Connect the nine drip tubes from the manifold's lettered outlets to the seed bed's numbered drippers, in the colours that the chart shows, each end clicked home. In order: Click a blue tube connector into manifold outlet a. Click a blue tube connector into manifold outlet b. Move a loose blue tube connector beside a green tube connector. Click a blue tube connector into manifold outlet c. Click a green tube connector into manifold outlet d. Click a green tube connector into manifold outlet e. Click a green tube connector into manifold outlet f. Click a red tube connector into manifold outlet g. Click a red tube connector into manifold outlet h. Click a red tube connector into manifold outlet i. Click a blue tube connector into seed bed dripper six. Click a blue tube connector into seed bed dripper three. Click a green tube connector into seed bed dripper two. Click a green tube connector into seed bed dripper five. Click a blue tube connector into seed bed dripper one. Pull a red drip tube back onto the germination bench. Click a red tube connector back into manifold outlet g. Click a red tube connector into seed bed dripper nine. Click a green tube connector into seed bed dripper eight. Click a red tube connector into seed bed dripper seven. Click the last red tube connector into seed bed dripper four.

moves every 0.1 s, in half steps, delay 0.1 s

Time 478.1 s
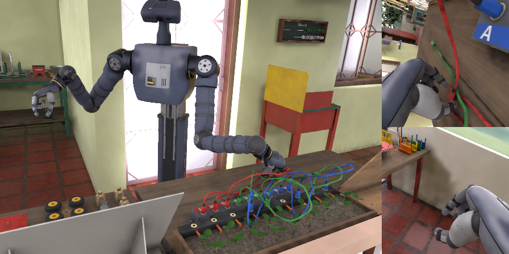C518 R341597569505592461416483448015t515525624i515568626m506543574r490540566l479539559e365610662 L590645539499587549401507486015t515474625i515432625m507457575r490460566l479461559e519622575

hold
L500504500
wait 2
L502504501
L506504500t502495500i500503501
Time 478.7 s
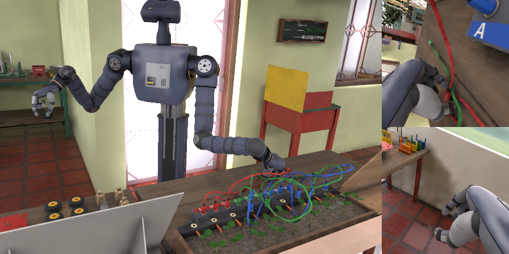C518 R341597570505592461416483448015t515525624i515568626m506543574r490540566l479539559e365610662 L590646539499587549401507486015t514474625i515432625m507457575r490460566l479461559e518622575

Lt501494500
Lt502493500i500505500
Lt502493500i501507500
Lt502493500i500507500
